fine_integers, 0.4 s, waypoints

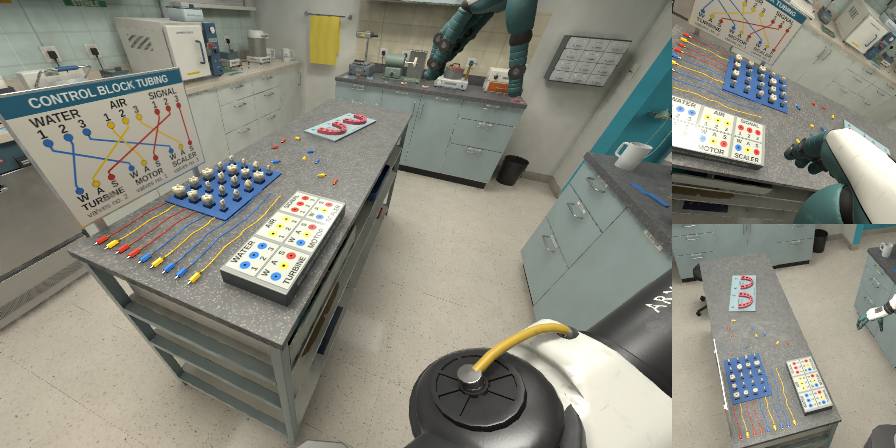R 242 -492 1326, 0 0 -100, 100 0 0, 96, tips 15 -12 123, 21 106 124, 4 106 125, -13 107 122, -28 104 102. Base. Head -46 35. Camera 95 -69 1386, 51 -58 -63, -71 -70 6
24195,-49248,132635,-22192,-22191,-30,9600,1493,-1203,12307,2112,10563,12425,394,10632,12533,-1255,10667,12163,-2815,10435,10223,0,0,0,-7994,6182

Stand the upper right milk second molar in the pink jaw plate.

24232,-49235,132633,-22191,-22192,-33,9600,1492,-1200,12307,2112,10562,12425,393,10631,12533,-1256,10666,12164,-2816,10434,10224,-1915,-3539,464,-7986,6179
